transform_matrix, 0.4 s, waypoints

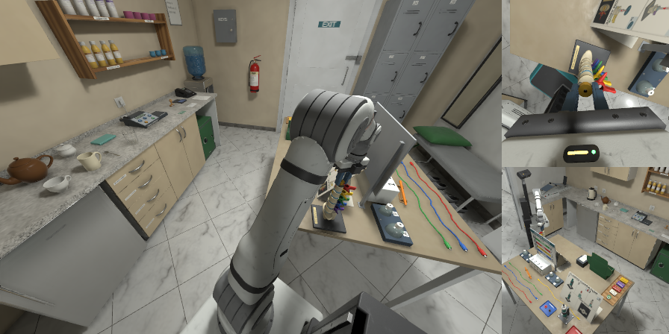R -14 -534 263, 0 0 -100, -65 -76 0, 23. Base. Head -52 39. Camera -24 82 743, 47 -61 -63, -79 -61 0
matrix: 0.758 -0.653 -0.002 -0.014 -0.653 -0.758 0.001 -0.534 -0.002 0.001 -1.000 0.263; gripper: 0.023
base: 0.000 0.000 0.000
head: -0.910 0.686

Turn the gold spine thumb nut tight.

matrix: 0.111 -0.994 -0.002 -0.015 -0.994 -0.111 -0.001 -0.534 0.001 0.003 -1.000 0.263; gripper: 0.000
head: -0.912 0.687
